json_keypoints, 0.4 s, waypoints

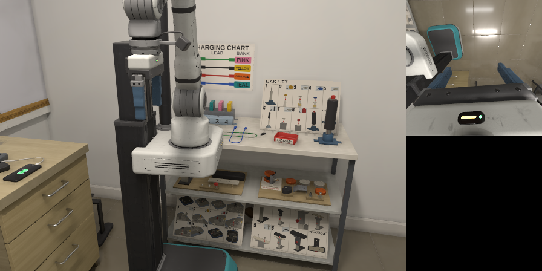R 57 -439 409, 0 0 -100, 0 -100 0, 110. Base. Camera 300 -1151 606, -15 93 -34, 99 16 0
{"arm": {"points": [56.9, -439.2, 529.2, 56.7, -374.4, 409.1, 56.6, -504.4, 409.3]}, "base": [0.0, 0.0, 0.000]}

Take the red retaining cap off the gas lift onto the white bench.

{"arm": {"points": [56.7, -439.2, 529.3, 56.5, -374.4, 409.2, 56.4, -504.4, 409.4]}, "base": [95.0, 0.2, 0.002]}
